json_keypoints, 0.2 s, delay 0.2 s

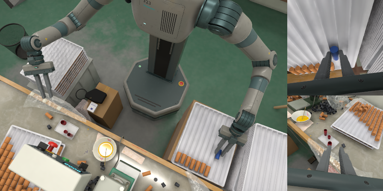R 586 -397 169, 63 42 -65, 55 -83 0, 24. L 442 539 -6, 59 1 -81, -1 100 0, 24. Base. Camera 699 189 1136, -31 -14 -94, -42 91 1
{"right": {"points": [510.2, -447.6, 247.2, 573.4, -378.7, 168.7, 597.9, -415.5, 168.6]}, "left": {"points": [372.1, 538.1, 91.0, 442.1, 560.8, -6.3, 442.6, 516.7, -6.3]}, "base": [0.0, 0.0, 0.000]}

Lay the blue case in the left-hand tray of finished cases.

{"left": {"points": [371.9, 537.8, 91.0, 441.9, 568.1, -6.3, 442.6, 508.9, -6.2]}, "base": [0.2, 0.0, 0.000]}
